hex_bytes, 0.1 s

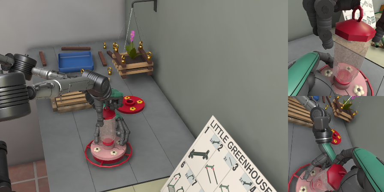R -114 717 1016, 0 100 2, 28 -2 96, 64, tips 15 7 125, 24 86 126, 6 86 125, -10 40 66, -22 39 59. L -106 835 1029, -9 75 -66, -98 7 21, 76, tips 22 -3 124, 24 -93 125, 11 -94 124, -10 -41 64, -21 -40 58. Base. Camera 881, 1 53 85, 100 -2 0

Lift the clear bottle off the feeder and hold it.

8067F97FF8068137E869A8008008008007F38008007EA800800800800800800800800800800800800800341800800800800800800800800800800800800800800800800800800
